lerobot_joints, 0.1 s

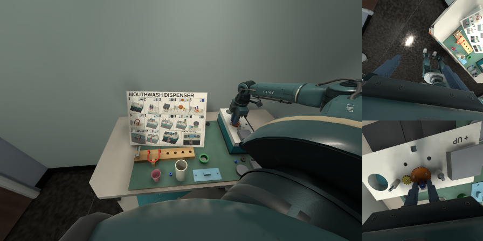R joints 67 90 -86 83 -88 71 -63, 347 -596 148, 0 -1 -100, -83 56 0, 23. L joints -16 146 43 76 142 -110 26, 392 278 620, 0 0 -100, 0 -100 0, 110. Torso joints 485. Base. Head -35 42. Camera 98 -48 620, 61 -43 -67, -57 -82 0
{"right_j1.pos": 67.2, "right_j2.pos": 90.2, "right_j3.pos": -86.5, "right_j4.pos": 83.4, "right_j5.pos": -87.9, "right_j6.pos": 70.8, "right_j7.pos": -63.3, "right_grip.pos": 21, "left_j1.pos": -16.4, "left_j2.pos": 146.3, "left_j3.pos": 42.9, "left_j4.pos": 76.1, "left_j5.pos": 141.7, "left_j6.pos": -110.0, "left_j7.pos": 26.3, "left_grip.pos": 100, "t1.pos": 485.0, "forward.pos": 0.0, "left.pos": 0.0, "turn_left.pos": 0.0, "pan.pos": -35.0, "tilt.pos": 42.0}

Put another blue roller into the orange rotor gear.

{"right_j1.pos": 68.6, "right_j2.pos": 91.8, "right_j3.pos": -84.4, "right_j4.pos": 86.6, "right_j5.pos": -88.7, "right_j6.pos": 74.2, "right_j7.pos": -63.5, "right_grip.pos": 21, "left_j1.pos": -16.3, "left_j2.pos": 146.3, "left_j3.pos": 42.9, "left_j4.pos": 76.2, "left_j5.pos": 141.7, "left_j6.pos": -110.0, "left_j7.pos": 26.3, "left_grip.pos": 100, "t1.pos": 485.0, "forward.pos": 0.1, "left.pos": 0.0, "turn_left.pos": 0.0, "pan.pos": -34.9, "tilt.pos": 42.0}
